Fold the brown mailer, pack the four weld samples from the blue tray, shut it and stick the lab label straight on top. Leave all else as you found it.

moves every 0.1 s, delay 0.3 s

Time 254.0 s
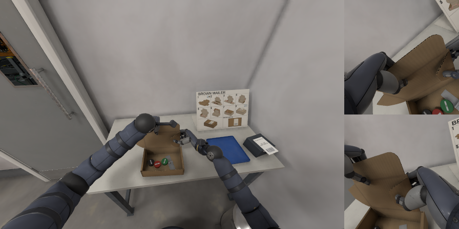C540 R504630352413546515505478597015t515534623i521566625m504563625r488561621l473563609e580634252 L479619355500599511500511401000t515463624i520450625m505451625r488451622l473450609e418608285

Rt500508497
R499500499t500508497i499492497m500494498r500499500
Rt500508498i499492498
Rt501508498i499492498m500495498r500499500
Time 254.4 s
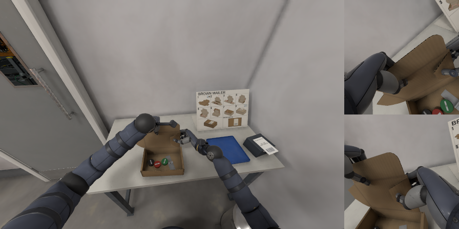C540 R504630352413546516506478597008t515539622i521563625m504561625r488561621l472561609e580634252 L479619355500599511500511401000t515463624i520450625m505451625r488451622l473450609e418608285

Rt501508497i500491497m500495498r500498500l500499500
Rt501510496i500490497m500493498l500498500
Rt501511496i500489497
Rt501512495r500498499
Rt501513495i499488496m501492497
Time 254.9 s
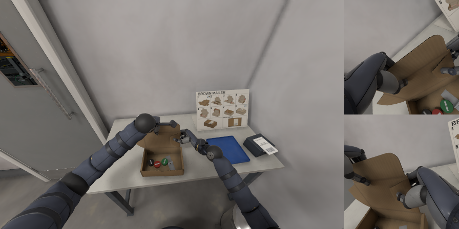C540 R503630352413546516506478597003t515542621i521561624m504558624r488558621l472559609e580634252 L479619355500599511500511401000t516463624i520450625m505451625r488451622l473450609e417608285

Rt501515494i499487495m501491496l500499500 Ll500502499
Rt501516493i500486495r500499500
Rt502517493i500485495m500490496l500499500
Rt502518492i500484494 Lt505477491i500508497m500506497r501504498
Rt502519492i499484494r500498499 L500498499501501500500t502492498i500503499m500502499r500501499l500501500
Rm501490495 L500496498501502500500t500501500i500499500m500499500r500499500l500499500
L500494498501502500500t500502500i500498500m500498500r500498500l500498500
L500493498501502500500t500502499i500496500m500497500r500496500l500496500
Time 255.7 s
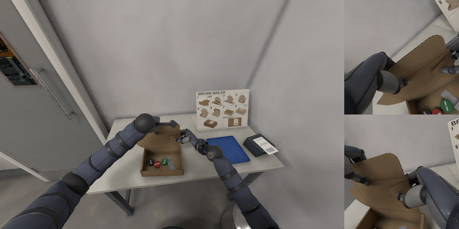C540 R504630352413546516506478597002t515542622i522560625m503557625r488557621l472557609e580634252 L479619354500599511500511401000t515463624i520450625m504451625r488451622l472450609e417608285

R500502500t501517493i499487495m501491496 L500493497501503500500t500503499i500495500m500496500r500495500l500495500
R500504500t500514494i499488495m501492496r500500501 L499494497501503500500t500511500i500488500m500485500r500485501l500486500
R500505500t500513495i499489496 L499495497501503500500t500518501i500483501m500481500r500477501l499481500
R500507500t500516493i499487495r500499500 L497496498i500481501m500480500r500481500l500478500
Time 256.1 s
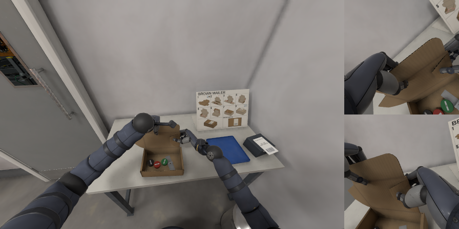C540 R503630352413546515505478597002t515541622i521560625m504557625r488556620l472557609e580634252 L479616354501599512496512401003t515466624i520447625m504448626r488448621l472447609e416607285

R500508500t500518492i499486495m500491496r500497499 L482496499500501500500t500508500i501487500r500489499
R500509500t500520491i499485494 L466497499500501500500r500496499
Ri499484494m500489495l500499500 L458498499r500498500
L457499499500500499500i500499500
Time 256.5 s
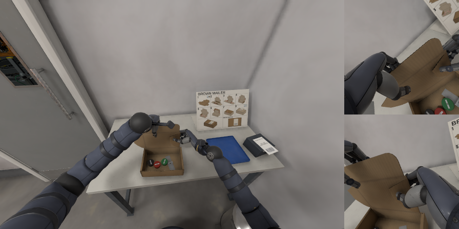C540 R503630352412546516506477597002t516542622i521560625m504557625r487556621l472557609e580634253 L478614353501599514492514401040t515483625i520428626m504427626r488426622l472425610e415607285

R500509500 L462500500499500495500
L467503500499500490500e472499476
L475504501499500486500
L482506501498499484500
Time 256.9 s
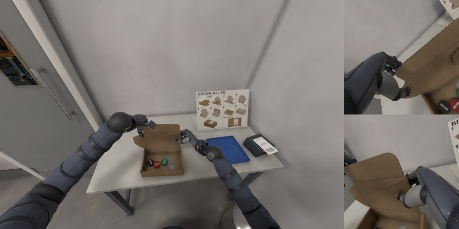C540 R504630353412545516506476597001t516542622i521560625m503557625r487555621l472556609e581634253 L460613352503599514492514401045t515484624i521424625m504424626r488423622l472421609e403606278

Rt498519491 L487507501498499483500
L488507502498500483500
L489507502499500483500
L490507501499499483500
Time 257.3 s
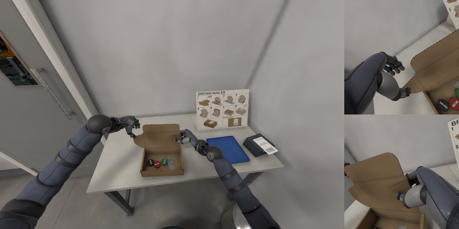C540 R504630353412545516506476597001t516542622i521560625m503557625r487555621l472556609e581634253 L451615352524596512495513401045t515484624i521424625m504424626r488423622l472421609e393607268

L490507501498499483500
Rt497518492i499483493r501497499 L490507501498500483500
L490508501499500483500
L490508501499499483500
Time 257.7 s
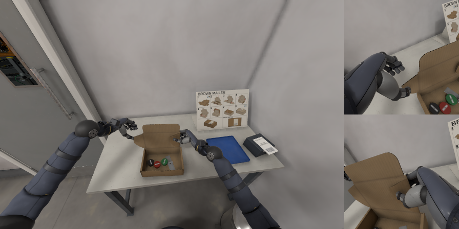C540 R504630353412545516506476597001t516542622i521560625m503557625r487555621l472556609e581634253 L448617351547587510499512401045t515484624i521424625m504424626r488423622l472421609e390610259

L490508501498499483500
L490508501498500484500
L494505502499500490500
hold
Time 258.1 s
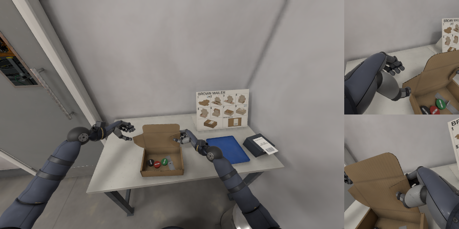C540 R504630353412545516506476597001t516542622i522560625m503557625r488555621l472556609e581634253 L444619351568573509502510401045t515484624i521424625m504424626r488423622l472421609e389613251

hold
Rt496518492
hold
hold
hold
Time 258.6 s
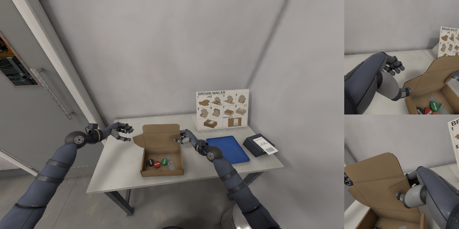C540 R503630353412545516506476597001t516542622i522560625m503557625r488555621l472556609e581634253 L442620352577564508504508400045t515484624i521424625m504424626r488423622l472421609e390616249

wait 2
Re492503495
Rt495518492m501489494e481507491
Re473509489
Re470508489
Re472506491
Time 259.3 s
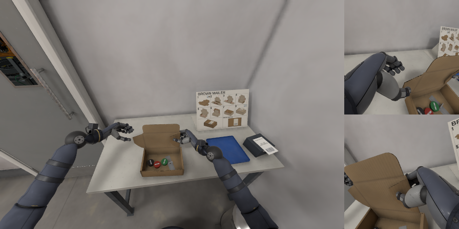C540 R503630353412545516506476597001t516542622i522560625m503557625r488555621l472556609e580635252 L442620352576564508504508400045t515484624i521424625m504424626r488423622l472421609e390616249

hold
hold
L501502501t500499500i500501500m500501500r500501500
L504509498498500495500t500497500i500502500r500502500l500502500
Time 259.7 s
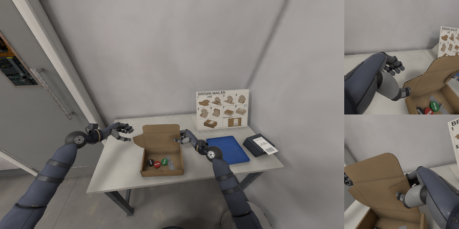C540 R504630353412545516506477597001t516541622i522559625m503556625r488555621l472556609e568638249 L442621352576564508504508400045t515484624i521424625m504424626r488423622l472421609e390615249

L506516494496500490500t500490499i500505499m500503499r500502500
Rt494518492 L507519493494500488500t500497500i500502500m500501500
L507517492495500489500t500492499i500504499m500503499
L505511488497500493500t500504500i500498500m499500500
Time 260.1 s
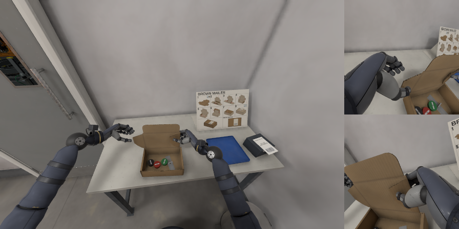C540 R503630353412545516506477597001t516541622i522559625m503556625r488555621l472556609e567638248 L444623350580560507504506400042t515482624i521425625m504424626r488424622l472422609e390616248

L502504484
L502500483t500505501i500498501
L505500483
L508501484m501500500
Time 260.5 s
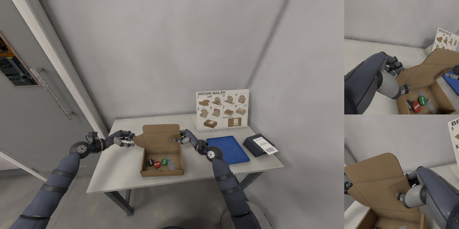C540 R503630352412545516506477597002t516541622i522559625m503556625r488555621l472556609e567638248 L446628345587550504504500400036t515477624i521426625m504427625r488425622l472423609e393620243

L512501486i500503500
Rl501498499 L516501489
L519501492i500504500
L521501495
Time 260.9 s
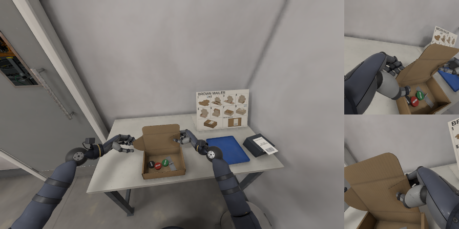C539 R504630352412545516505477597002t515541623i522559625m503556625r488555621l472556609e568638248 L448628338587550504505500400042t515481625i521423626m504425625r488425622l472423609e392621236

R500509501500501499500 L521501496i501505500
R500509497505502499500e507500491 L515504494501501502500i501506499
R500508492510502499500e514499485 L509506491503501504500
R499508489513501500500t504525488i499487495m501492497l501498499 L505509488504501505500i501506499
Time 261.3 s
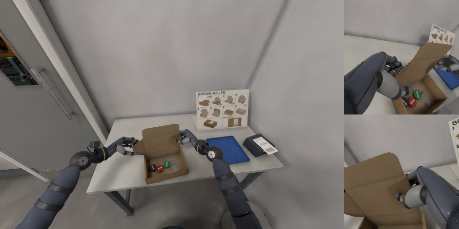C539 R504630352412545515505477597002t515540623i521559624m503556625r488556621l472557609e568638249 L455628335587550504505500400042t515481625i520423626m504425625r488425622l472423609e393622233

R498508489515501500500 L504511488504501506500i500506500
R498508489515502500500 L502511489504500505500
R498507489514502500500t503523489m501490495r500493497e523492493 L501510490504500505500
R500508491512502500500e506498490 L501509491504500505500
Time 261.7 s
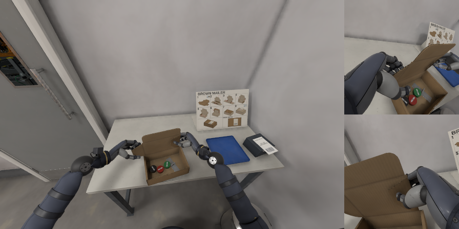C540 R504631348412542521504462592002t515541622i521558624m504557626r488558622l471557609e574637245 L457630330583555507505505400040t515481625i522425625m504425625r488425622l472423609e393622229

R500509492511502500500e482506481 L502510492503500504500
R499509493511502499500 L501510492503500504500i499503499
R498510492513502499500 L500512492504500505500
R498512491514502499500t501522490m500489494r502492497 L500514492504500505500m499501500
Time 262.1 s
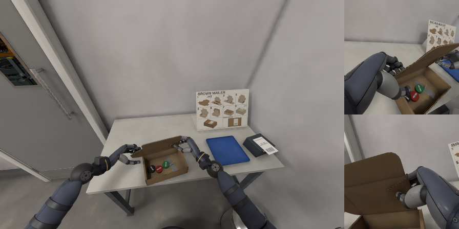C540 R504632343411535529505446584002t516541622i521559624m504558626r487558622l472556608e583634241 L458633326579560512505512401040t515481625i522426626m504425625r488425622l472423609e392622223

R499513491514502499500e461504482 L501515492504500505500
R499513492514502500500e474501489 L502515492504499506500
R499513493515502500500m501488494r501490496l501500500e480500494 L502515493504499506500
R498512493514502500500e481500497 L500512494503500506500i500501500
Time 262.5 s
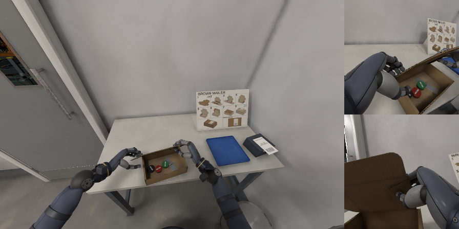C540 R504635339411529535506431572002t516541622i521558624m504558626r487559623l472556608e566638231 L458637323575564516505519402040t515481625i521427625m504425625r488425622l472423609e394623219

R498510496510502500500 L493496494503502510500m500503500
R497508498507502500500 L488478495504503514500m500504500
R499508498505502499500 L491465498505503515500i500499501
R501507498504501500500e500501501 L499460499506502515500i500498501m501500500
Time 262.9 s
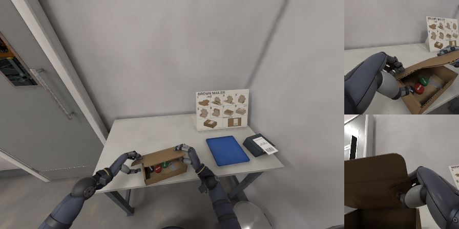C540 R504639336411519541508417556002t515541622i521558624m504558626r487560623l473556608e557638228 L457641320569569522503527404040t515481625i521428625m504423626r488424622l472423609e395623213

L507458499507502514500i500498500m500499500
R501504500 L515459499507502514500
L523465502507500514500
L530475505507498514500
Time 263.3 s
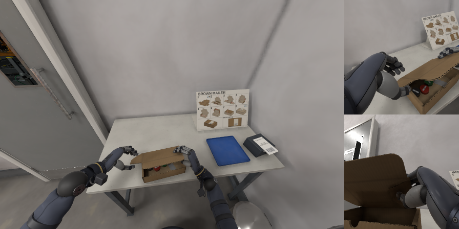C540 R504640335411516543508413549002t515542622i521558624m504558626r488559623l473556608e555638229 L455626319553581526493534406039t515481625i521427626m504427625r488425622l472423609e391620216

R501503501 L538488507506495513500
L544497509506494512500
Rt502521491i499487495m501487493r501490496 L546501510506493511500
L546503510506493511500
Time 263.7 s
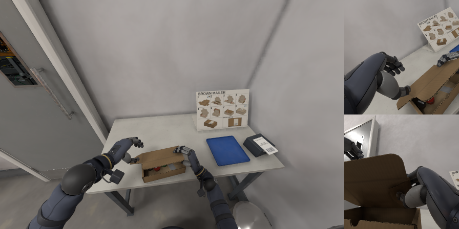C540 R504640335411516543508413548002t515541622i521558624m504558626r488559623l473556608e555639229 L465613320534587535486542410040t515481625i521426625m504426625r488425622l472423609e397625230

L546503509506493511500e547507526
L541502509505493510500e535500528
L524501506503496506500e519498517
hold
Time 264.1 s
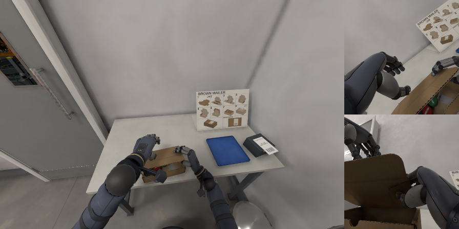C540 R504640335411516543508413548002t516541622i522558624m505558626r487559623l473556608e555639229 L484614325516588545488547413040t515481625i521426625m504426625r488425622l472423609e421634243

hold
hold
hold
L497500501500500499500i500499500m500499500
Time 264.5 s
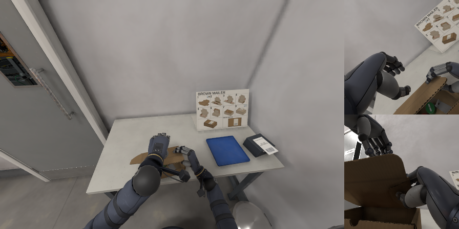C540 R504641335411516543508413548002t516541622i522558624m505558626r487559623l473556608e555639229 L492614327507587549489550414040t515481625i521426625m504426625r488425622l472423609e431634251

L480501502496499494500t500502500i500497500m500497500r500498500l500498500e480497499
L461502504492497488500e466495494
L452501506491497485500e463494487
L452502506491497485500e464493482
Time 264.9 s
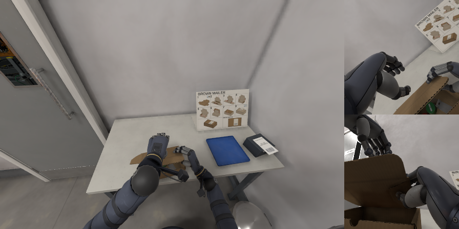C540 R504641335411516543508413548002t516541623i522558624m505558626r487559623l473556608e555639229 L491614327508587549490549414041t515481625i521425625m504425625r488425622l472423609e430634250

L452502506491497485500
R500502501 L451502506491497485500
R499497505494501499500t501520491i499488496r501489495 L450502507492498484500
R499492509488500499500e521500500 L449502509494499484500
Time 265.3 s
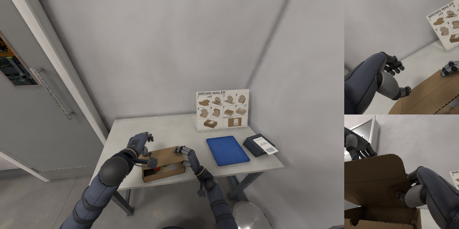C540 R504641335411516543508413548002t516541623i522558624m505558626r487559623l473556608e555639229 L471615329525589537503538407045t515483625i521423625m504423626r488423622l472421609e415632246

R498489513484500499500m499486492e535499506 L448501510495499484500
R498489517481500499500e542497514 L451501511495499483500
R497488520478501499500e552492526 L459504514495499483500
R496488522477501499500t501521490i498488495m502489494r501492497 L469507517495498483500
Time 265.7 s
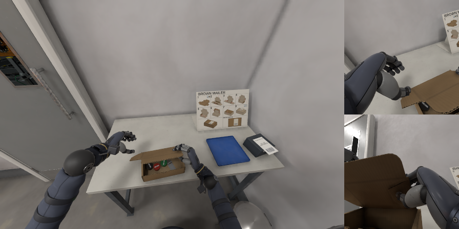C540 R504638337411521541507419558002t516541623i522558625m505557626r487558622l473556608e559638229 L450615332546584529513525404045t515483625i521423625m504423626r488423622l472421609e400626237

R496489522478501500500 L483510520496497484500
R496491522479501500500 L495512523496498485500
R497493521480502499500 L500510517497498490500
R498495521480503499500t499518493i500489496m500491495r501496498 L500504508499499496500
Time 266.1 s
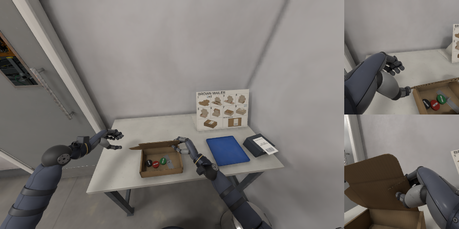C540 R501633345411534532505440580002t516540623i521558625m504556625r487555621l473555608e582635241 L434617338565572524520514403045t515483625i521423625m504423626r488423622l472421609e392621232

R498497519482502499500t499515494i500491496l500501500
R498498516485501498500t499518492i500490495r501497499e509460544
R499500511490501498500t498515494i500493497m501494497r500499500e504471530
R499503505495501499500t499516494r501500500e501487513
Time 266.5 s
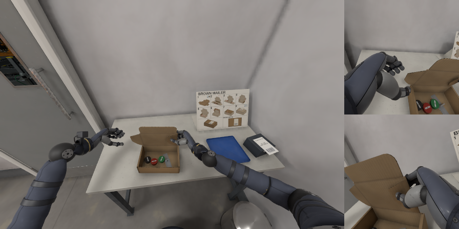C540 R500630353412542523508466594002t516540623i521558625m504555624r488553620l473556608e605614272 L434619343573564523523508403045t515483625i521423625m504423626r488423622l472421609e395623234

R499506500t499517493r500499500e499498504
R498508499t499520491i499492497m500492496e498502501
R498510499t499523490i499490497m500491496r500498499e497503500
R498512499t500524489i499490496r500497498e497503500
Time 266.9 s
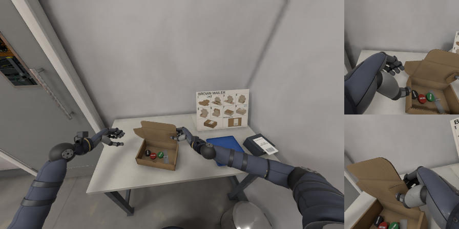C540 R499631357413546518509478597002t516539623i522557624m504555624r488554621l473556608e607602285 L434619343573564523524508403045t515483625i521423625m504423626r488423622l472421609e395623235

R498513500e497504500
hold
Ri499493497r501496498
hold
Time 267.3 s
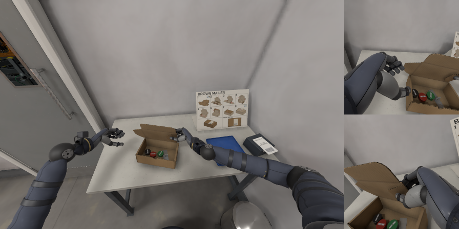C539 R499632357413546519509477597002t515539623i521556624m503556624r488556621l473557608e607602286 L434619343573564523524509403045t515483625i521423625m504423626r488423622l472421609e395623235

hold
Rt501525488r500497499
L499501501
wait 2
R498507499 L499502501500500501500t500498500m500501500r500501500
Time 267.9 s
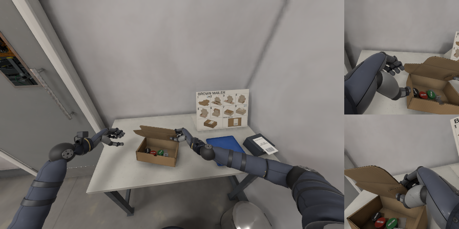C540 R499632358413546519508477597002t515539623i521556623m503556624r488557621l473557609e606602286 L434619343573564523524508403045t515483625i521423625m504423626r488423622l472421609e395623235

R498504499 L499505495502504505500t500494500i500505500m500505500r500505500l500504500
R498501499499500500500e500497503 L500508489505508510500
R497502497503500500500e500500500 L501509485506510513500i500505500m500505500r500505500l500504500
R497503494507499499500e498508493 L501509485506510513500t500498500i500501500m500501500l500503500
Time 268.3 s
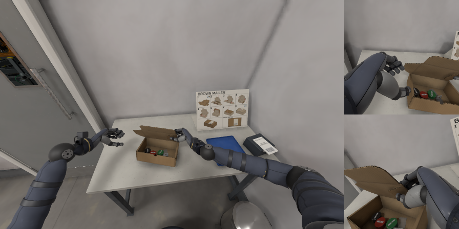C540 R499632357413546519509477597002t514539623i521556623m503556624r488557621l473557609e606602286 L434620343572565523523509403043t515482625i521423625m504424626r488423622l472421609e395623235

R497504492509499498500e497515488 L501510485506509513500t500491498i500504499m500503499
R497505492510500498500e496517486 L502510485507509513500t500498500i500501500m500501500
R498505493510500499500e496517485 L504510486507509513500t500502500
R498504493509499499500i499490497e495517484 L508511487506508514500
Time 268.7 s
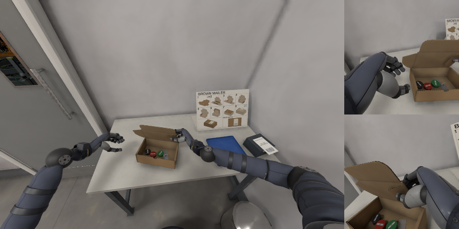C540 R499632356414546522508470595002t515540623i521557624m503556624r488556621l473557608e607602286 L434624336562576520506521402033t515476625i521428625m504429625r488429622l473426609e391621230

R498504493509499498500e494520481 L516513489506505515500
R498504493510500498500e493520481 L525514493506503515500
R498505493510500498500i500488495r500499500 L535514497505499515500
R499504494510500498500 L542514501505496515500e543529506
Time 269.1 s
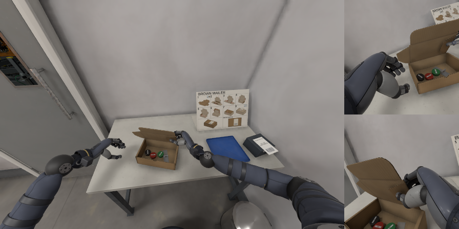C540 R498632353415544528507456590002t515540623i521558624m503556624r488555620l473557608e606608280 L436629330547586521489530405032t515476624i521429625m504430625r488429622l473427609e388619224

R499504494510500498500 L545513503506494515500e553532506
R499503494510500498500 L542512502506494514500
R499502495 L526507501504496509500
hold
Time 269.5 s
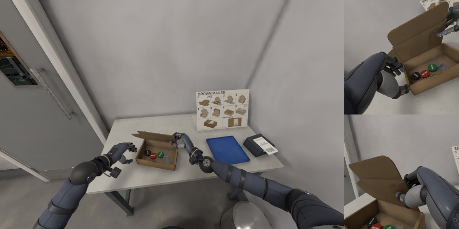C540 R498633350416542535505443582001t516540623i521558624m503555624r488555620l473557608e604615273 L451636329527592529484534408032t515477624i521429625m504430625r488429622l473427609e400627224

R499500499501499500500t499521491i499489496m501493496
Rt498518493i499491497m501493497
Rt499521491i499489496 L500500500
Rt497515493i500492497m501494497l500501500 L501501500
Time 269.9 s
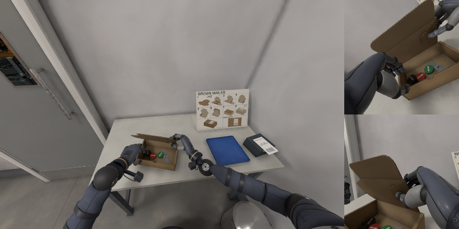C540 R498634349417541538505438578002t516540623i521558624m503555624r488554620l473557608e602617270 L460638329515593535484537408032t515477624i521429625m504430625r488429622l473427609e414634225

L505507502500499502500
Rt497515494 L509514505499499505500
L511517506498498506500
Rt498518492i499490497m500493497 L511517506498498506500
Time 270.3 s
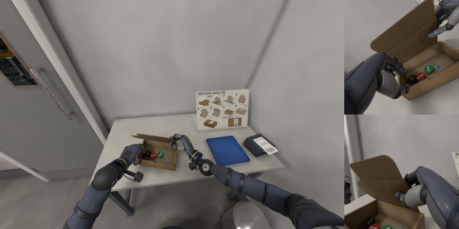C540 R498634349417540537504437578002t516540623i521559625m504556624r488554620l473557608e602617270 L460638329515593535484537408032t515477624i521429625m504430625r488429622l473427609e414634225

Rt499521490i499489496m500492496 L507520503496499504500
Rt499524488i499487495r500499500 L502523501493500502500
Rt497516493i500491497m501494497r499500500 L500524501491500501500
Rt497514494 L500522502491500502500
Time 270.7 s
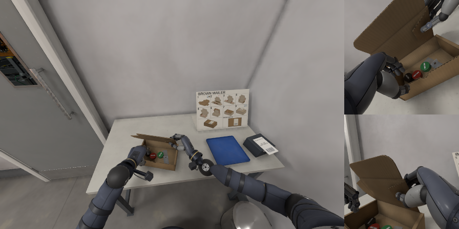C540 R498634349416540537504437578002t516540623i521559625m504556624r488554620l473558609e602617270 L464646332506594532483533407032t515477624i521429625m504430625r488429622l473427609e420636227

L500514501
Rt497516493
Rt498519491i500489496m500493497r501499500
Rt498522489i499487495m500492496
